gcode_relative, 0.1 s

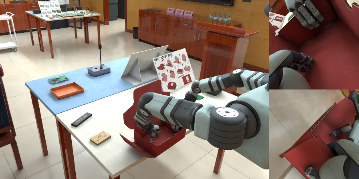R 526 -108 814, 0 0 -100, -12 99 0, 4, tips 13 38 103, 18 54 104, 4 55 103, -10 55 101. L 551 49 794, -6 -8 -99, -44 90 -4, 81, tips 12 9 103, 18 -88 104, 4 -87 105, -11 -89 102. Base. Camera -233 752 1629, 73 -52 -45, -57 -82 2

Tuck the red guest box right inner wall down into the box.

T1 G91 G1 X0.0 Y0.1 Z-2.4 A0.0 B0.0 C0.0 S0.5
